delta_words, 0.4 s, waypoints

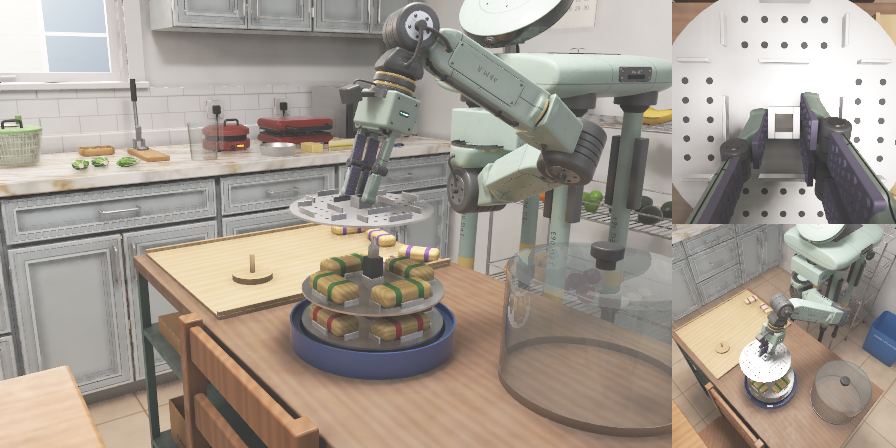R 42 182 888, -28 95 -17, -54 -1 84, 24. Base. Camera 417, 0 26 97, 100 0 0

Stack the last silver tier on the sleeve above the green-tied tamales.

R right 18 down 28 near 21 tipaway 0 close 9
